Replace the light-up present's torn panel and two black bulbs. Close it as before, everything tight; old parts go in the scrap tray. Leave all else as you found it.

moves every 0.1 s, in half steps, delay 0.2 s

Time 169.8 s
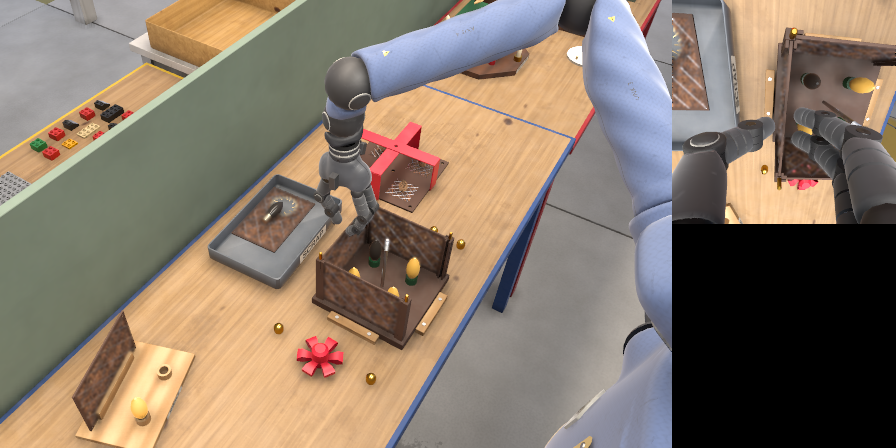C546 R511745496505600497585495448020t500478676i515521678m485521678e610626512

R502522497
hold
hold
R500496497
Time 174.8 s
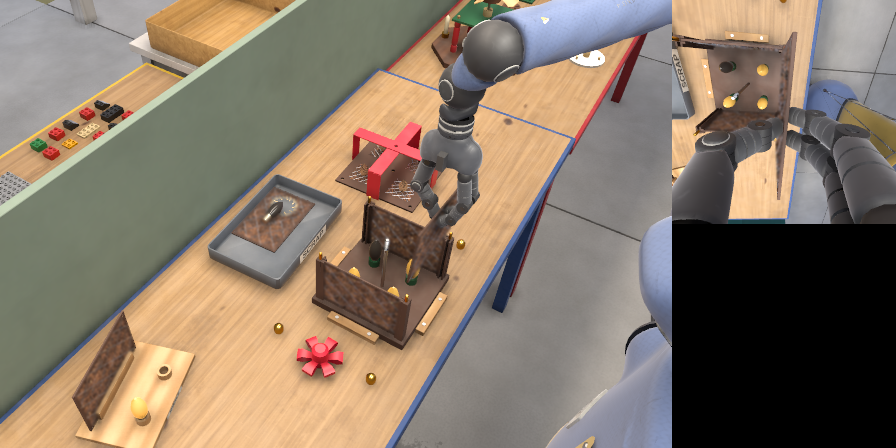C546 R554712471499600491585496448000t500488676i515510678m485510678e660612505

hold
hold
hold
R501496496
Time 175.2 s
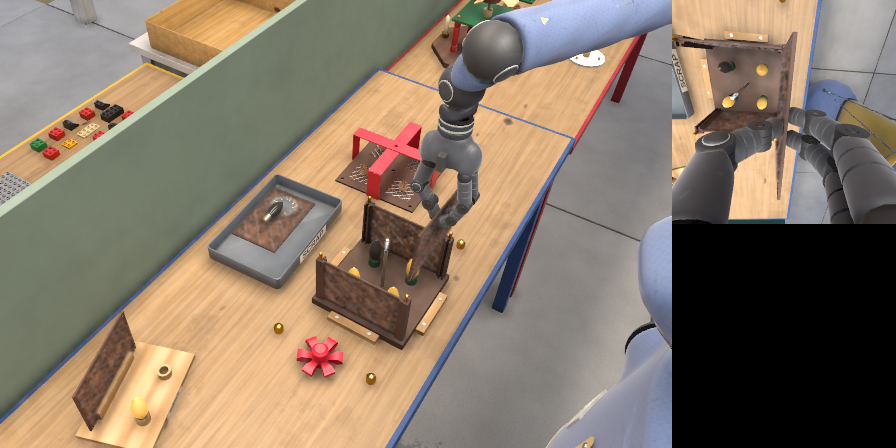C546 R555712471500600490585495448000t500488676i515510678m485510678e660612505

hold
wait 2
R500500497498498499500
R498504499497498498500
R498508499498498496500
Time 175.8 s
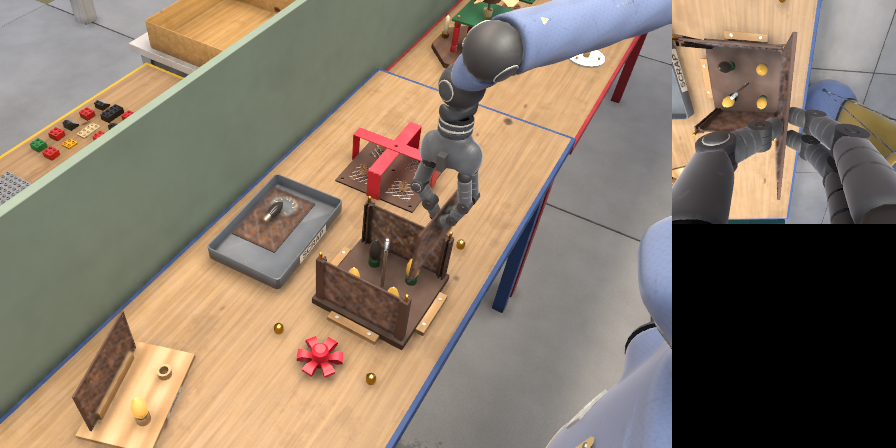C546 R555712471500600490585495448000t500488676i515510678m485510678e660612505

R498510499498498496500
R498508499498498496500
R501508498
R501508498
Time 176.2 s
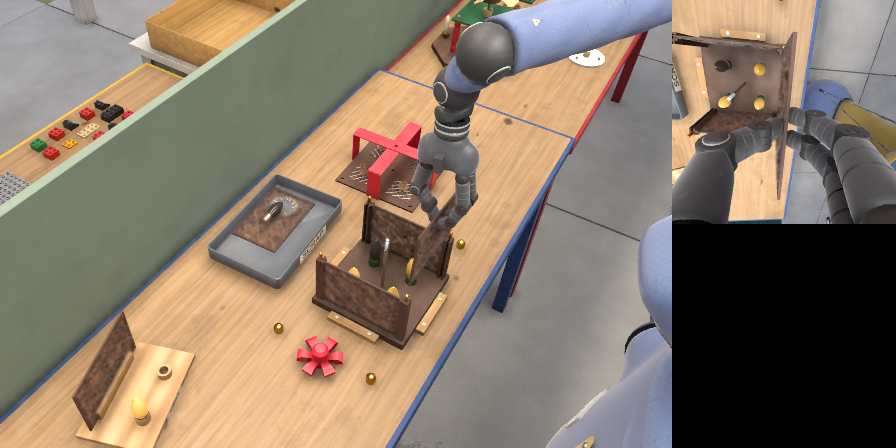C546 R554714471502599488586492449000t500488676i515510678m485510678e658612506

R501508498
R503508500
R503508500
R501508498501500498500
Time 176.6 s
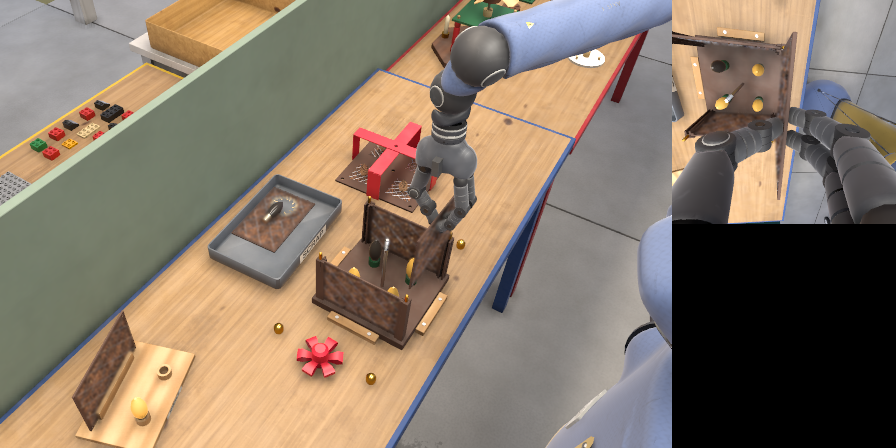C546 R554716472503599488586491450000t500488676i515510678m485510678e657613507

R500508497504500498500
R499508494504500498500
R497508493504500498500
R497508493504500498500e487494498
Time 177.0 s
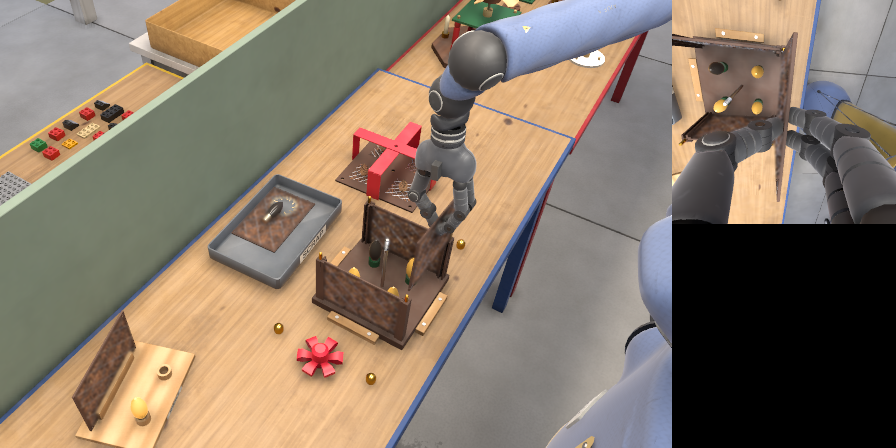C546 R555718472504599489586491449000t500488676i515511678m485510678e656614507

R499508492504500498500
R499508492504500498500
R497508493504500498500
R497508493504500498500
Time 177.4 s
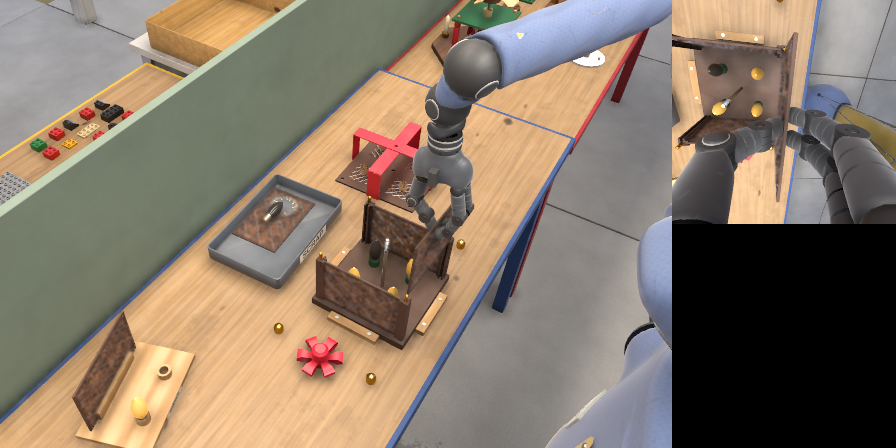C546 R554721471506599491586490449000t500488676i515511678m485510678e651612507

R497508493504500498500
R499508492504500498500
R500506493
hold
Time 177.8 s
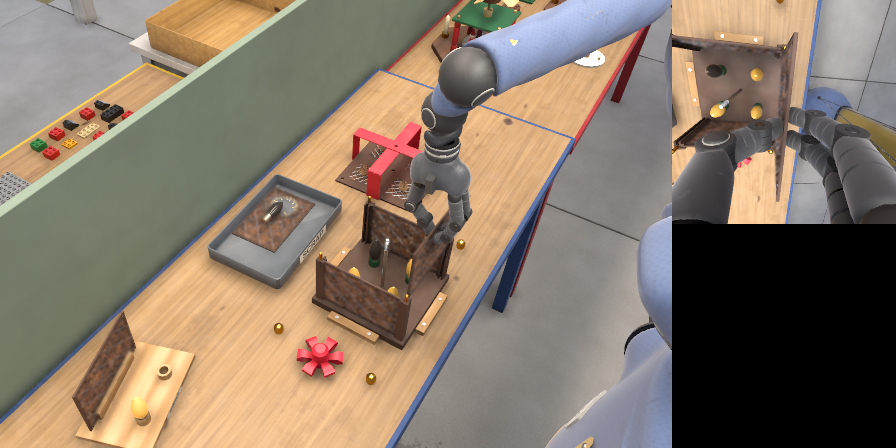C546 R553723470507600494585490449000t500488676i515511678m485509678e648611507

R500498497
hold
hold
R501516496
R501538496
